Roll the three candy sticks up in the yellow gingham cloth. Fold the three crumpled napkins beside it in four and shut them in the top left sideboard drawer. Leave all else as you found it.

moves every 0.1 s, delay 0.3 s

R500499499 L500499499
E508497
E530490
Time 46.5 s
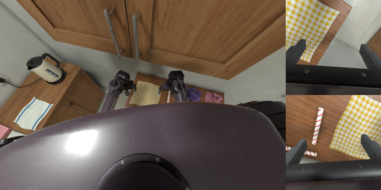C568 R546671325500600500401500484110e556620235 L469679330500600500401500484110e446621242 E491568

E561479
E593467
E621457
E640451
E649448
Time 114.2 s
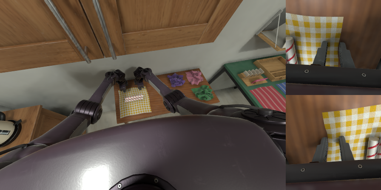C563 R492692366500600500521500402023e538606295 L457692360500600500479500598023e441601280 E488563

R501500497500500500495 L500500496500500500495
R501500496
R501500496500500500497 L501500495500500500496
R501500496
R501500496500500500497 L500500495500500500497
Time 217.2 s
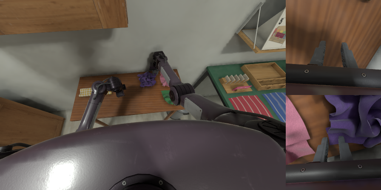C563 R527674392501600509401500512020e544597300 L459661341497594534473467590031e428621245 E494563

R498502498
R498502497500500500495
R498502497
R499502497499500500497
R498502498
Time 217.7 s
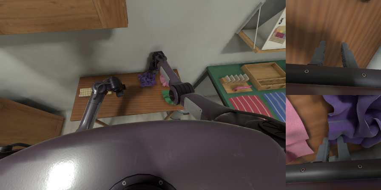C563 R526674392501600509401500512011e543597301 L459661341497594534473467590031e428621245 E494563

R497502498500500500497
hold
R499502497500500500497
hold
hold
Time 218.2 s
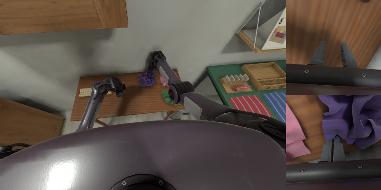C563 R524674392501600508401500512002e543596302 L459661341497594534473467590031e428621245 E494563

R501502497500500500505
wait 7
Re505497504
Re509495506
Re509492508
Re508490510
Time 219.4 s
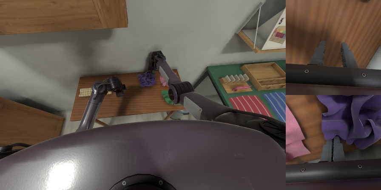C563 R524674392501600509401500512001e542596302 L459661341497594534473467590031e428621245 E494563

Re506487511
Re504484513
R501502497e502480514
Re499479514
R501494496501500500500e505492506
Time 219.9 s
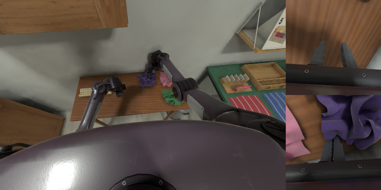C563 R524674392501600509401500512001e547593305 L459661341497594534473467590031e428621245 E494563

R500485494503499500500e513509496
R499478493503498500500e514514491
R499475491503498500500e510513491
R497475491504498500500
R496475492504497499500
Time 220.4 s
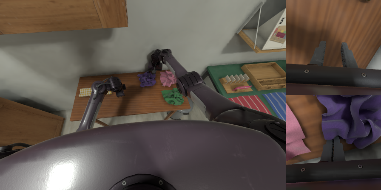C563 R524671391501599511401500511001e551589307 L459661340497594533473467590031e429621245 E494563

R495475493506495500500
R494474492510493501500
R493473490512492501500
R491471489512491501500
R490471488512491501500
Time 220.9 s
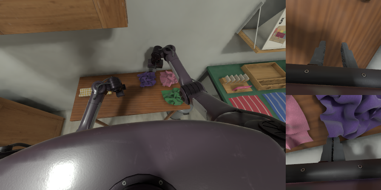C563 R522658388500598520400499505001e556598301 L459661340497594533473467590031e428621245 E494563

R489471488513491502500
R489471488513491502500
R490470487512491501500
R491470486512491501500e520503490
R491471485512491502500e524501490
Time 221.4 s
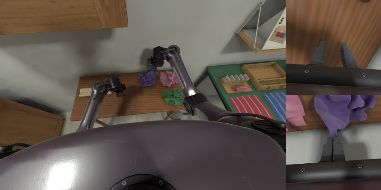C563 R517642382493590542401498488001e563607291 L459661340497594533473467590031e428621245 E494563

R492471483511491503500
R493470480510492504500
R494467477510493504500
R494466474509493504500e514502490
R495466473509492505500e515500492
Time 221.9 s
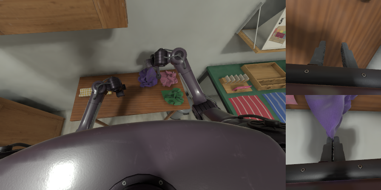C563 R511624374480577561405499469001e575610282 L459661341497594533473467590031e428621245 E494563

R495466472509492505500e513501490
R495467472509493504500
R496469473509493504500
R496473476509492505500
R496476480509492505500
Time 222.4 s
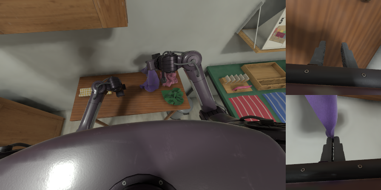C563 R508606359464562570410498456001e582611276 L459661341497594533473467590031e428621245 E494563

R497481485509492505500e510505472
R497487489509493504500e507507468
R498492494507496503500
hold
hold
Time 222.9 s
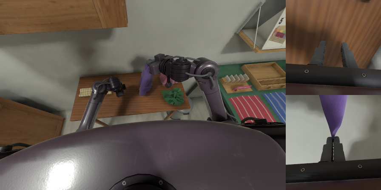C563 R507594349451548572417498444001e588612266 L459661341497594533473467590031e428621246 E494563

hold
hold
hold
R500499498
hold
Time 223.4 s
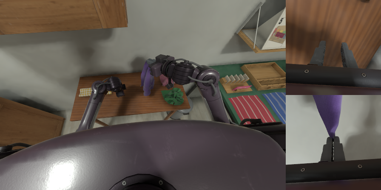C563 R506592348447543573419500441001e589613260 L459661341497594533473467590031e428621246 E494563

hold
hold
hold
hold
R500500500
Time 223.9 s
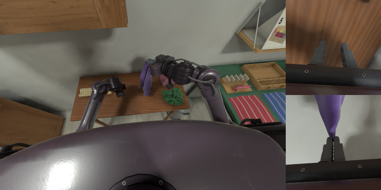C563 R506592348447543573419500441001e589613260 L459661341497594533473467590031e428621246 E494563

hold
hold
hold
hold
hold
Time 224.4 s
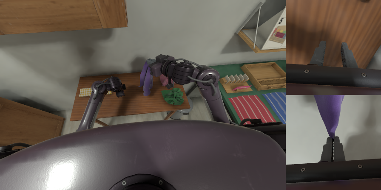C563 R506592348447543573419500441001e589613260 L459661341497594533473467590031e428621246 E494563

hold
hold
hold
hold
hold
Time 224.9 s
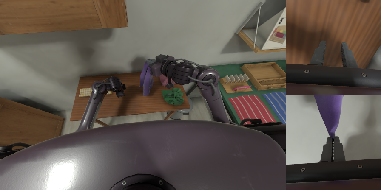C563 R506592348447543573419500441001e589613260 L459661341497594533473467590031e428621246 E494563

hold
L504497502500502494500
L508495505499504488504
L511495505498505486500
L510495504498504486500
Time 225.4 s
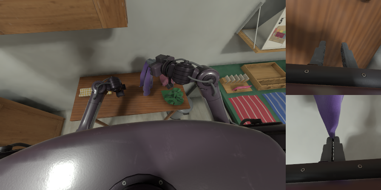C563 R506592348447543573419500441001e589613260 L459661341498594534473467590031e430621245 E494563

L506496502499503491500e517499512
L502498500e486498511
Le471497510
Le467496510
Le466494511
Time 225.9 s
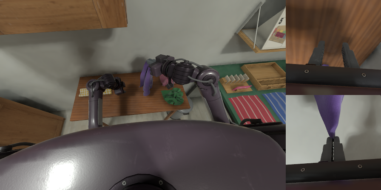C563 R506592348447543573419500441001e589613260 L463659344520593531473475593035e442621249 E494563

L501499499e455490514
Le459488513
Le464487512
Le466485512
Le468482513
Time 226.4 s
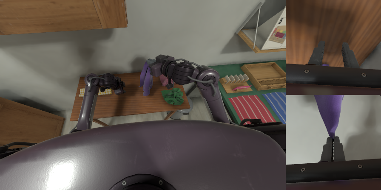C563 R506593348447543573419500441001e589613260 L463659343520593531473475593035e424617255 E494563

Le470480514
L500499499e473479514
Le475478514
L501498499500500499503e478478513
L504497501500502493500e486486507
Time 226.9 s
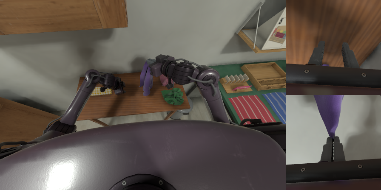C563 R506592348447543573419500441001e589613260 L463659343520593531473475593035e410610260 E494563

L508495504499504488504
L510493505498505486500
L511492505499505485500
L510493505499505484500
L510493504498505485505
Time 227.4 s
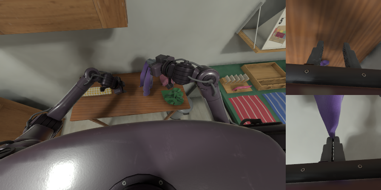C563 R506592348447543573419500441001e589613260 L466658345532590529474479594039e400601264 E494563

L510492504498505485500
L510492504499505485500
L509492504499505485500
L509492504499505485504
L509492504499505486500
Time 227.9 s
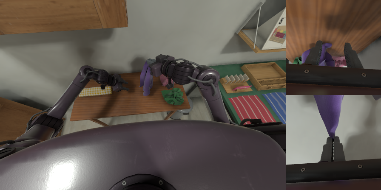C563 R506592348447543573419500441001e589613260 L471654348559578521478490597044e402602265 E494563

L510493504498505486500e507496514
L510492504498505485500e505492517
L507492504498504486500e504490517
L504495502499502492500e503493511
L502498499500501498503
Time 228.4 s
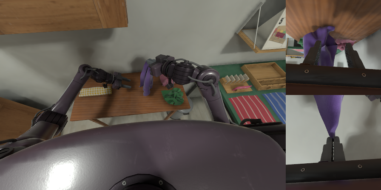C563 R506592348447543573419500441001e589613260 L476650350578561514485496599048e404601269 E494563

hold
hold
hold
hold
hold
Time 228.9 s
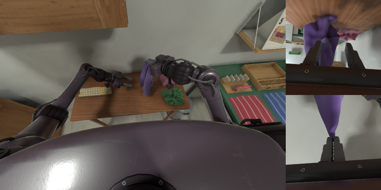C563 R506592348447543573419500441001e589613260 L478648351586550509489500599048e405599273 E494563

L500499499
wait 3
L502501495500495499503
L504502490501491499506
L505503487501489499500
L505502488501489499509
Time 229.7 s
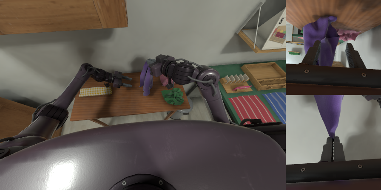C563 R506592348447543573419500441001e589613260 L478649351586550512486500599051e405600271 E494563

L505503489500489499500
L504503490500490498504
L504503489501490498500
L504503489501489499503
L505503488501489499500
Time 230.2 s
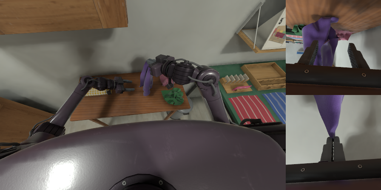C563 R506592348447543573419500441001e589613260 L481651346583549528468500595064e402606257 E494563

L504503489501489499503
L504503489501490499500
L504502490500490499500
L503502493500494499500
hold
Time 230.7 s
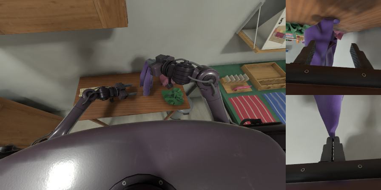C563 R506592348447543573419500441001e589613260 L483653340576546546448499586070e403611238 E494563

hold
L500499499
L501498499500500500495
L505495502500501500500
L509492506501502500500
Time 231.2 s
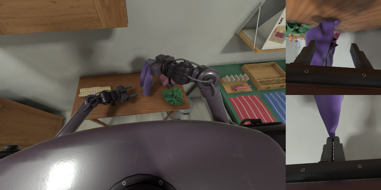C563 R506592348447543573419500441001e589613260 L484653338574545550444500583070e404612234 E494563

L510492508501503499500
L510493508500503499495
L510495507500503500495
L510496505501503500495
L510499504500502499495
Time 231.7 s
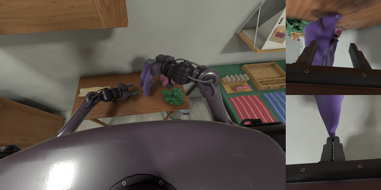C563 R506592348447543573419500441001e589613260 L488650341576545547447500585062e406613239 E494563

L509500505500501499495
L509501505500500500495
L508502505500500501495
L508504504500500500496
L508505503
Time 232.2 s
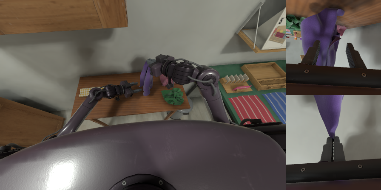C563 R506592348447543573419500441001e589613260 L493650345578544545450500586050e408614244 E494563

L508506503
L507507503
hold
L501501499
hold
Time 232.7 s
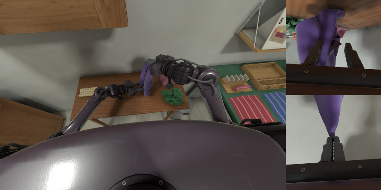C563 R506592348447543573419500441001e589613260 L498653347578544545450500586046e413615248 E494563

hold
hold
hold
hold
L500499499500500500495
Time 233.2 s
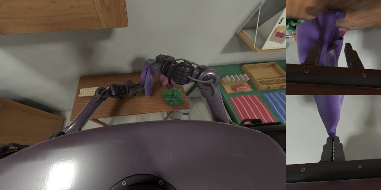C563 R506592348447543573419500441001e589613260 L498654347578544545450500586046e413615248 E494563

hold
hold
hold
hold
hold
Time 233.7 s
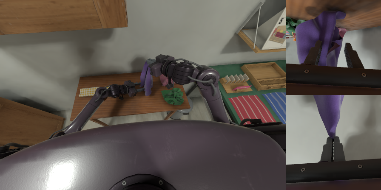C563 R506592348447543573419500441001e589613260 L498654347578544545450500586046e413615248 E494563

hold
L500499499501500500495
L500499499501500500495
L499500499500500500495
L499500499500500500495
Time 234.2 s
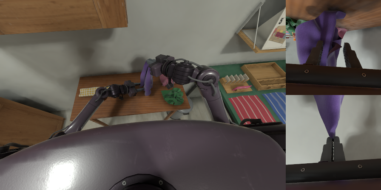C563 R506592348447543573419500441001e589613260 L498654347578544545450500586038e413615248 E494563

L500499499500500500495
L500499499500500500495
L500499499500500500495
L500499499500500500495
L500499499500500500495
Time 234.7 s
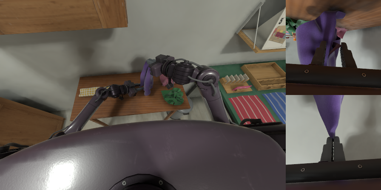C563 R506592348447543573419500441001e589613260 L498654347578544545450500586026e413615248 E494563

L500499499500500500495
L500499499500500500495
L500499499500500500495
L500500499500500500496
L500500499500500500497
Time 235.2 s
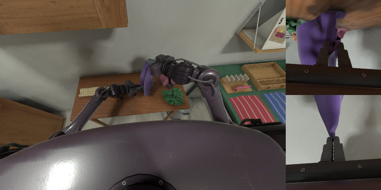C563 R506592348447543573419500441001e589613260 L498654347578544545450500586013e413615248 E494563

L500499499500500500497
hold
L500499499500500500497
hold
hold
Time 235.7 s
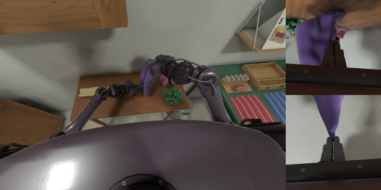C563 R506592348447543573419500441001e589613260 L498654347578544545450500586002e413615248 E494563

L499500499501500500505
hold
L500499499
hold
hold
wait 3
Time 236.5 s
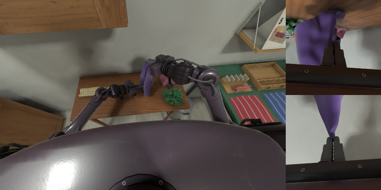C563 R506592348447543573419500441001e589613260 L498654347578544545450499586002e413615248 E494563

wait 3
R504501498499498499500 L487495496498501503500
R508504496498497498500 L475491493497502505500
R509506494497497498500 L471489491497502506500
R508507493496497497500 L472489489497502506500
R508509491496497497500 L474489487497503506500
R508510490497497497500 L476490487497503506500
R506511489497497497500 L478490487497502506500
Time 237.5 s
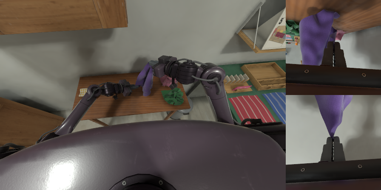C563 R509595347445546570421500438001e592612261 L488650344575551542452499588002e407612247 E494563

R505512488497497497500 L478490486497502506500
R504514486496497497500 L478490483496503507500
R503516484495496496500 L479490482496503508500
R502518481495496495500 L480489479496503509500
R503521479495496495500 L480490476496503509500
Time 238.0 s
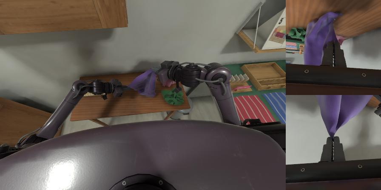C563 R513601341444554563425500434001e597609259 L475645337570562535456499590002e396606245 E494563

R504523476494496494500 L481490475496503509500
R503524475494496494500 L484491474496503509500
R503525476495496495500e503500484 L488494474496503509500e487484501
R504525477495496495500e504499483 L491497475497504509500e486481503
R504525477495496494500e513489493 L494500476499504510500e486480503
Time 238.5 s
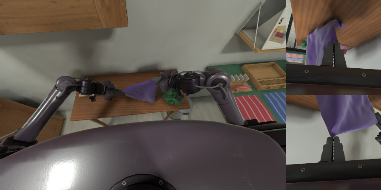C563 R515614329446566552430500428001e602606253 L463639324559577526461499592002e386596243 E494563

R504525477494496493500e516486500 L496503477502505511500e488482501
R504526477494496493500e509492499 L498505477504506511500e493488499
R504527477494496492500 L498507477504505512500
R503527477495497492500 L498510476504505512500
R503527477495497492500 L498512476504506512500
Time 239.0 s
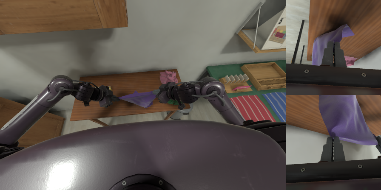C563 R516628317450577541436500423001e606603248 L460639311544587522469492595002e379586242 E494563

R502528476494496492500 L498513477504505512500
R502530477494496492500 L498515477504505512500
R503530477494497493500 L499518476504505511500
R503528478495497493500 L499518477504505511500
R502517486497498495500 L499512485502503507500
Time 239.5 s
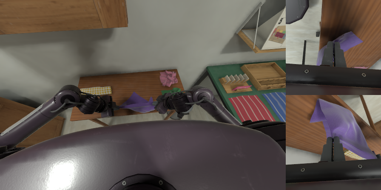C563 R517642306459586530441500419001e606603246 L460646300528593525481480596002e379586241 E494563

R501506495 L499504495501501502500
hold
hold
hold
hold
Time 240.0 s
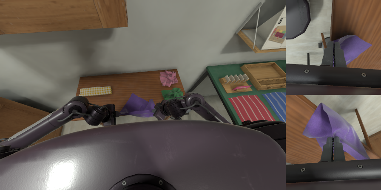C563 R517652299465591523444499417001e605604244 L459652292518594528489474596002e380589238 E494563

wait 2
R502500501500501499500 L500500501500500501500
R501503507500508499500 L499503506499499504500
R501508514499516498500 L498507513497498507500e516519529
R499512523499519498500 L498512522496498508500e518512543
R498515531499519498500 L497515530497498509500e515499553
R497515534499519498500 L497514534497498509500e513487557
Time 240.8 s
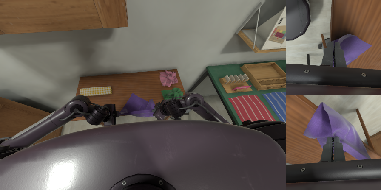C563 R517653301467591525438499422001e602607244 L459653294514595527490475596002e384593244 E494563

R497513535499518498500 L496512535497498508500e513481553
R496509533499514499500 L496509533498498505500e509481539
R496507531498509499500 L496507532499499501500e505482526
R496506532498507499500 L497505532499500500500e504483521
R496506534498507499500 L496505534499500499500e507484521
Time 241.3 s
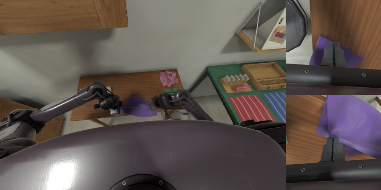C563 R515661317480593531415499448001e588616250 L457661311498598521490479597002e391588271 E494563

R497505535498507499500 L497505536499500499500e509489518
R497505536498506499500 L497505537499501500500
R496504537499506499500 L496505537499501500500
R496504538499507499500 L496504538
R496503540499507499500 L496503539499500500500
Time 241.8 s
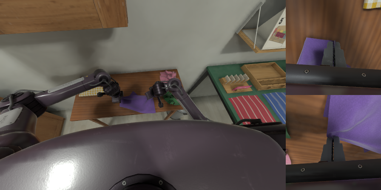C563 R513664334486595529409499459001e576619260 L455664329498598518489481598002e394581279 E494563

R496503541498506499500 L496503541
R496502543498506500500 L496502543499500500500
R497501544499507500500 L496501543
R497500545499507499500 L496500544500500500500
R496500542499506499500 L496500542500499500500e541488524
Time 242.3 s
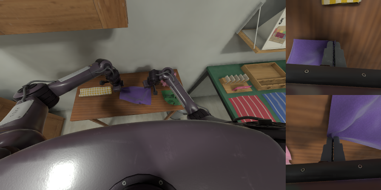C563 R511668359492596526404500471001e565613280 L453668353498599515490485598002e407580290 E494563

R498499526 L497499525e530489518
R500498508 Le512495507
L499498498
L499498497500500500500
hold
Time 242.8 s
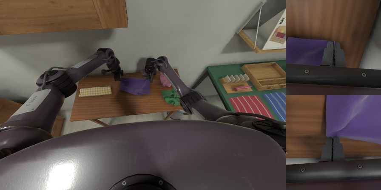C563 R509668378495597524402500480001e558605293 L451668372498599514489486598002e421575298 E494563

R501500500500501500500
hold
hold
hold
hold
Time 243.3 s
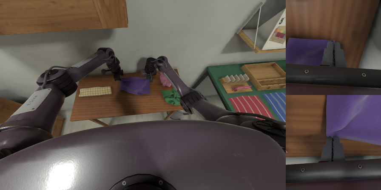C563 R509668378495597525402500481001e558605293 L451668372498599514489486598002e421575299 E494563

R500490498504498501500 L500490498506500501500
R501480498508497502500 L500480498511500501500
R501476497510496502500 L500475497513501501500
R500475498510496502500 L500475497513501501500
R500474500509496503500 L500474499513500501500
